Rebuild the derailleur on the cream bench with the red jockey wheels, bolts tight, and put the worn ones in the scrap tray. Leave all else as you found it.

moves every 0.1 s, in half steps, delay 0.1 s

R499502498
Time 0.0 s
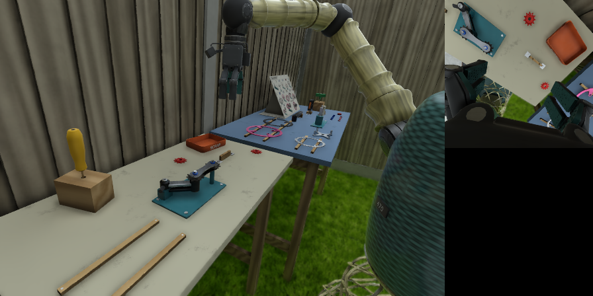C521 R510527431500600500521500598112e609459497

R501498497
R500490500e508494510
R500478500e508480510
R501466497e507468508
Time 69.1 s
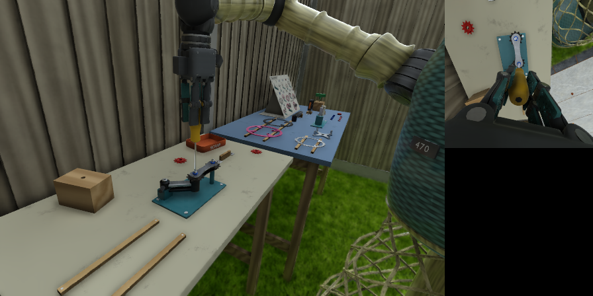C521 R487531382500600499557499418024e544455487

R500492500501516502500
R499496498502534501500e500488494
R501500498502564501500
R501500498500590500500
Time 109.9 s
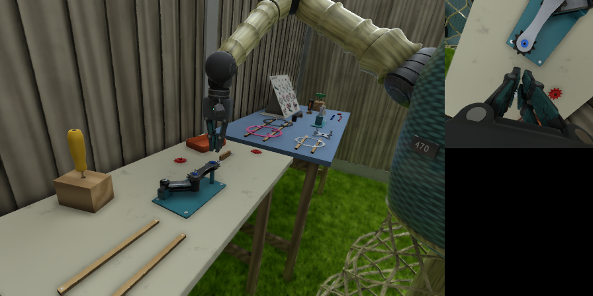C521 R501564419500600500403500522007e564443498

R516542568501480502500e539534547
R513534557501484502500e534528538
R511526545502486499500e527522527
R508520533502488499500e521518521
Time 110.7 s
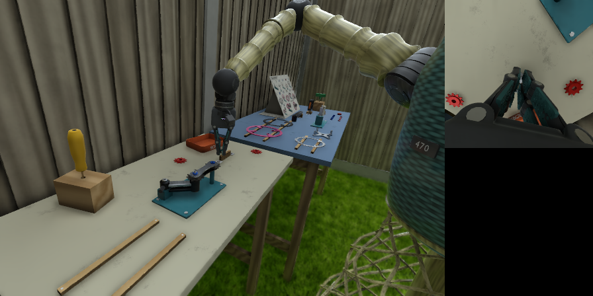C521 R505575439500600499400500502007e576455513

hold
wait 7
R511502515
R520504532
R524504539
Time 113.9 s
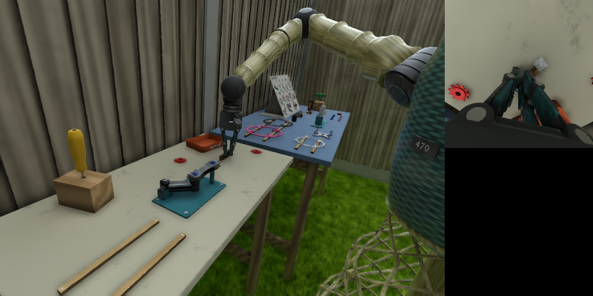C521 R512580451500600500400500502015e587461522

hold
hold
hold
R499474496500504500500e513494502
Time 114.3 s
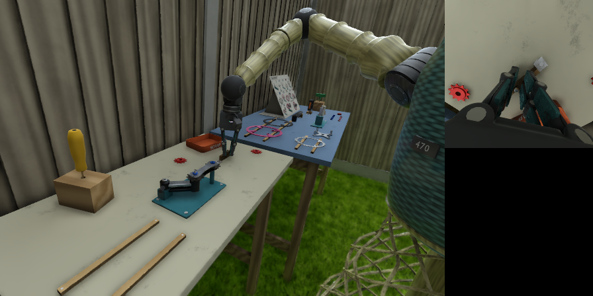C521 R512580451500600500400500502015e587461522

R497442489500508500500e518482499
R488426466500512500500e499462484
R478426442500516500500e475444466
R470444421501518498500e447440449
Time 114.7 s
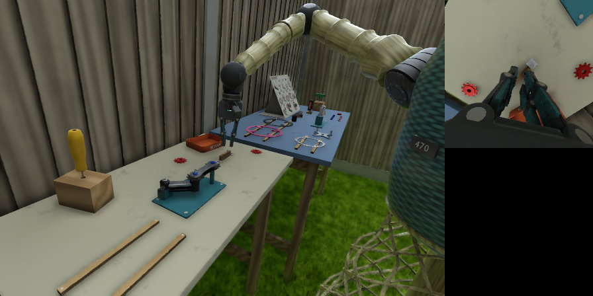C521 R510567446499600500400499510016e589457521

R464462409499520498500e428442434
R462480403500518500500e420450428
R461486399500516500500e419458424
R461488399498516501500e424464421
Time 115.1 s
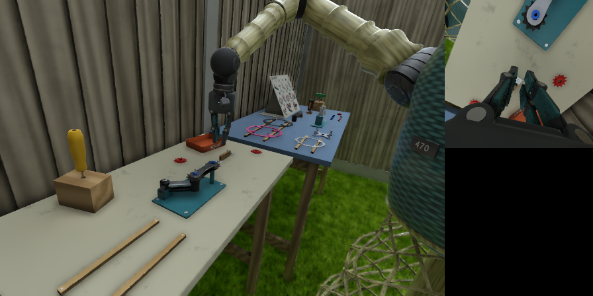C521 R503559426500600501403500524016e574444506

R461490399498516501500e428470420
R462490401498516501500e432474420
R460490401498516501500e438478419
R462492403498516501500e442482419
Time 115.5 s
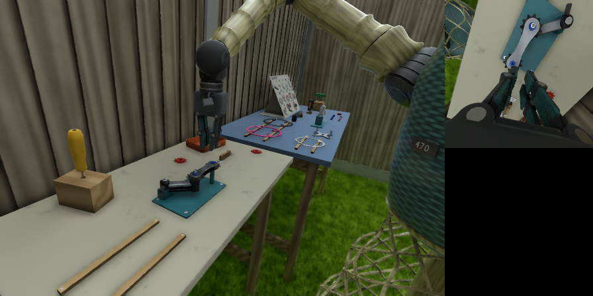C521 R494556404501600501407500536016e557437488

R465496406499516502500e447486420
R469504418499516502500e453492428
R473510431498516501500e458498437
R478522448498512501500e464504450
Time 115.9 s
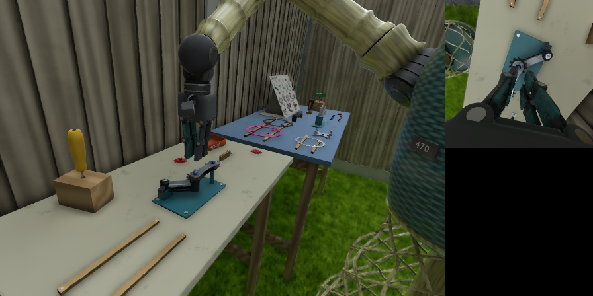C521 R487556384500600501412500547016e545434469

R485528465500508500500e473508464
R493528483500506500500
R498520492
R499510498
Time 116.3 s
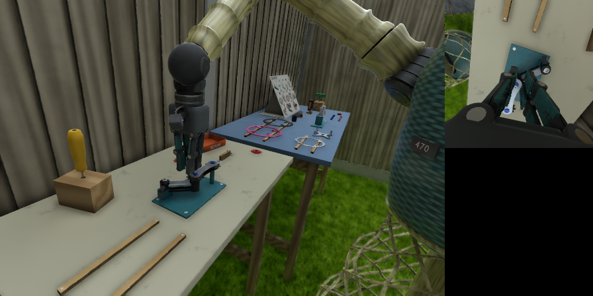C521 R484561377501600501415500552016e538436460

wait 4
R502502499
hold
hold
R501510504
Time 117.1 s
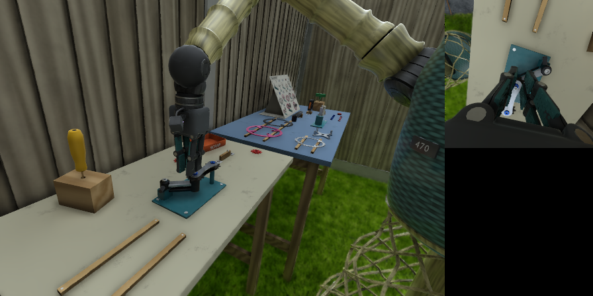C521 R484562377500600500415500552016e538436460

R504518505
R503518503
R502514499
R500510500
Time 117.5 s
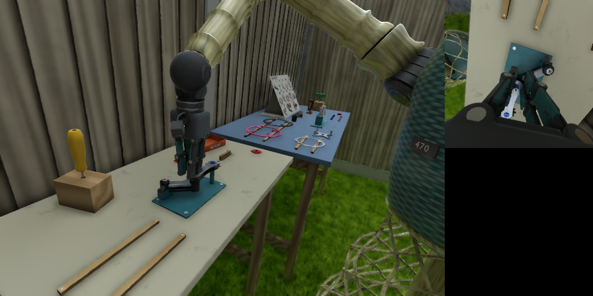C521 R485564378500600500415500552016e537437460

hold
R500502500
R502502499500502500484
hold
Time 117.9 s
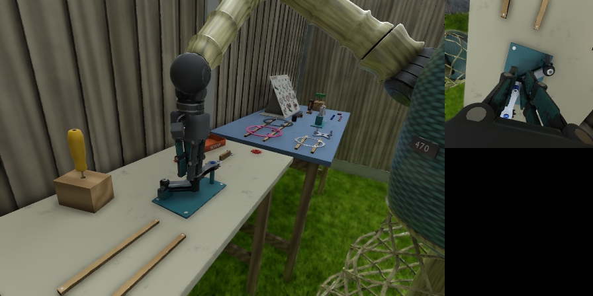C521 R485565378500600500415500552016e537437460

hold
R499500498
hold
hold
R500502500
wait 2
R500496500
R500490500
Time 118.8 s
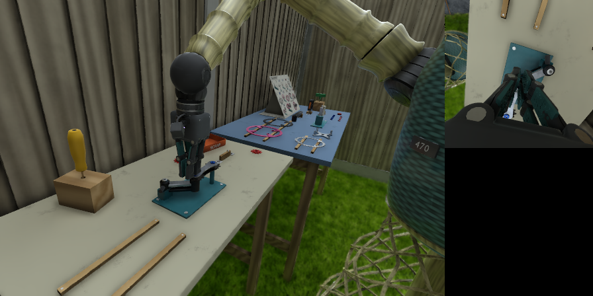C521 R485565378500600500415500553007e537437460

R501480498
R502470499501498502500e514490512
R502454506500494500500
R505444517500488500500
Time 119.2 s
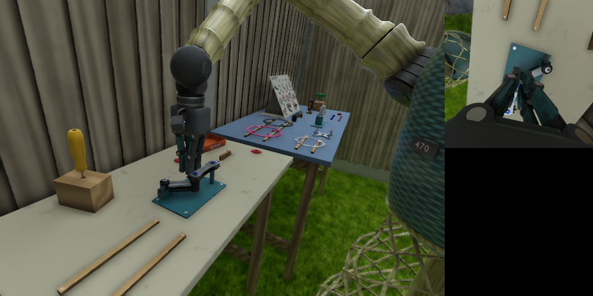C521 R485560378500600500415500552007e539435461

R518454545500482500500
R528474573500476500500e553502580
R533504588499476498500e553518591
R533526595499478498500e548526582
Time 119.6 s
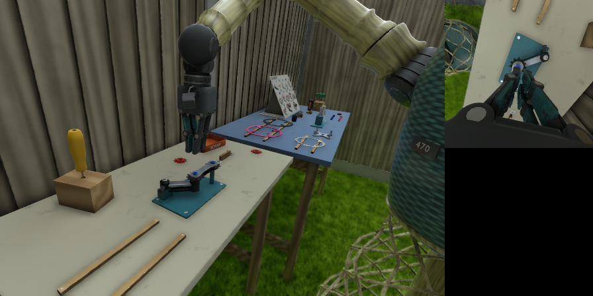C521 R488550387499600500409499540007e548433473

R533538588502480499500e546528576
R535540588502482499500e547530572
R533540588502484499500e549532571
R531540589502482499500e552534570
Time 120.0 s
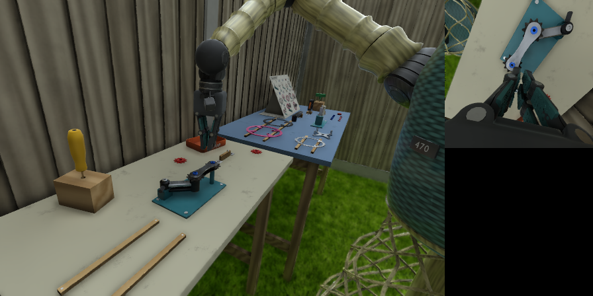C521 R496557408500600500403500526007e558440491

R532542584502482499500e553534565
R531540581500482500500e554536561
R527536569502482499500e549532552
R522532558502484499500
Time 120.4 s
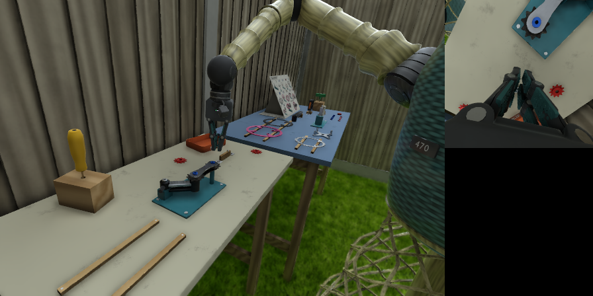C521 R502566427500600499401500512007e570448506

R518530545502490499500
R515528535502494499500
R509524522
R503520511500498500500
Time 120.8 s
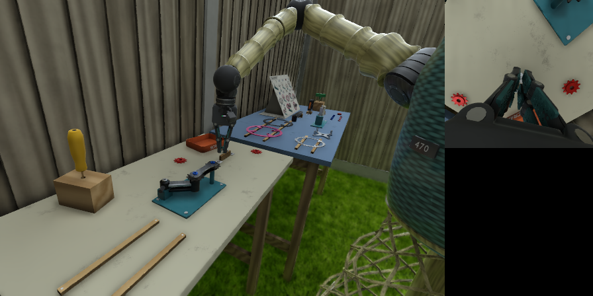C521 R506572438500600500400500503007e577454513

R501512504
R502504499
hold
hold
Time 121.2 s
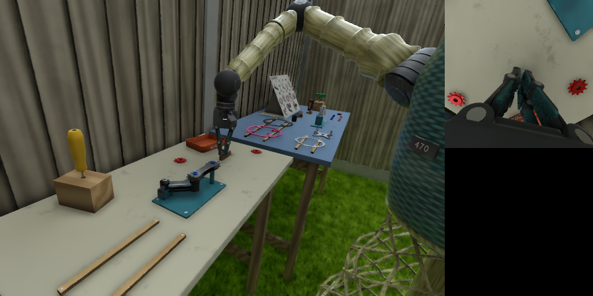C521 R507575440500600500400500502007e578455514

R500508508
R500514515e510512512
R501514510
R499510504
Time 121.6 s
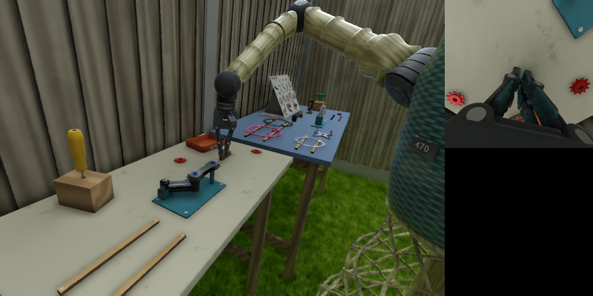C521 R507576442500600500400500502007e578457515

R500508500
R499508498
hold
hold
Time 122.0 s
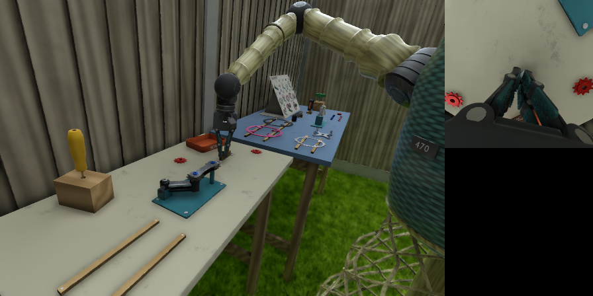C521 R507578442500600500400500502007e578457515

hold
hold
hold
R502506499
R502510499
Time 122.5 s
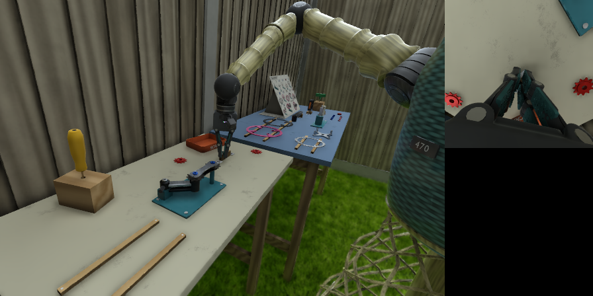C521 R507578442500600500400500502007e578458515

R499512498
R499510498
hold
R500504500
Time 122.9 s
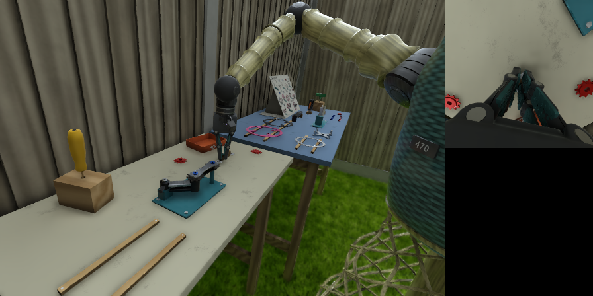C521 R507580442500600500400500502007e577458515

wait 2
R500504500500500500510
R500504500500500500509
hold
R499506498
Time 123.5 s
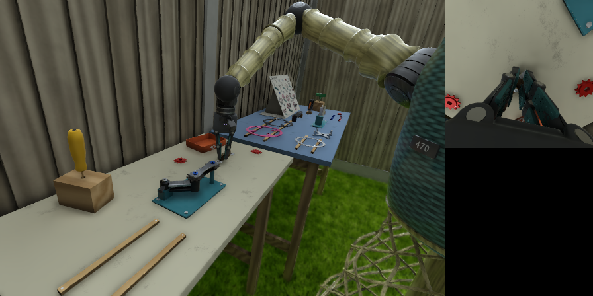C521 R507580442500600500400500502016e577458515

hold
hold
R499476496500504500500
R497444490500508500520e522480504
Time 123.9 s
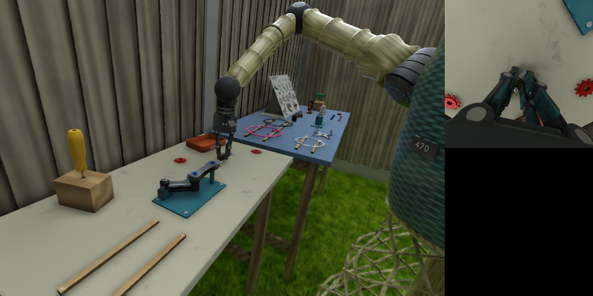C521 R507580442500600500400500502016e577458515

R492424467500516500500e510466491
R487424443500522500500e486452469
R476440422500524500500e462446449
R474458408500526500500e442448434
